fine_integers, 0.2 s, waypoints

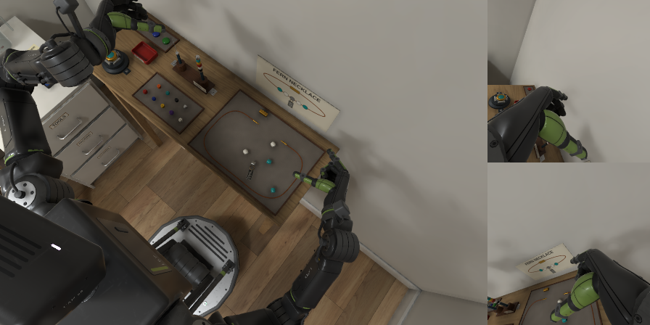R 530 -178 1087, 22 89 -39, 96 -27 -8, 71, tips 15 -12 123, 15 104 124, 6 44 74, -10 40 67, -21 39 60. L 491 309 1303, 88 -32 -34, -31 -95 8, 82, tips 15 12 123, 18 -105 124, 5 -64 112, -13 -72 118, -27 -83 109. Base. Camera 244 -186 1795, 23 20 -95, 65 -76 -1
53046,-17835,108714,-17444,-12575,-10793,7117,1513,-1231,12298,1537,10407,12428,601,4364,7445,-975,4007,6652,-2102,3940,5984,49126,30851,130307,23710,-3103,16323,8185,1503,1203,12307,1782,-10548,12405,470,-6414,11240,-1269,-7174,11817,-2700,-8287,10859,0,0,0

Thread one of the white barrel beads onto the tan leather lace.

53046,-17851,108714,-17436,-12571,-10800,7131,1492,-1200,12307,1525,10543,12411,603,4363,7434,-980,4044,6635,-2103,3942,6048,49129,30850,130308,23706,-3110,16337,7112,1503,1200,12308,1596,-10569,12418,613,-4376,7807,-996,-4040,6947,-2120,-3759,6614,-4,4,-1
